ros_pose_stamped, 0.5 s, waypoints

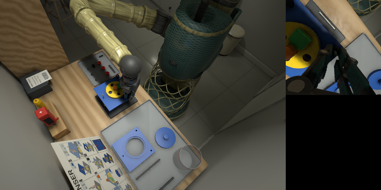R 597 -48 135, -1 0 -100, -25 97 0, 17. Camera 916 192 879, -42 -22 -88, -60 80 9
pose: {position: {x: 0.5974, y: -0.0477, z: 0.1354}, orientation: {x: 0.127, y: -0.992, z: -0.001, w: 0.003}}
gripper: {position: 0.0166}

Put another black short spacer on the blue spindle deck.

pose: {position: {x: 0.5979, y: -0.0473, z: 0.1338}, orientation: {x: 0.127, y: -0.992, z: -0.001, w: 0.003}}
gripper: {position: 0.0316}
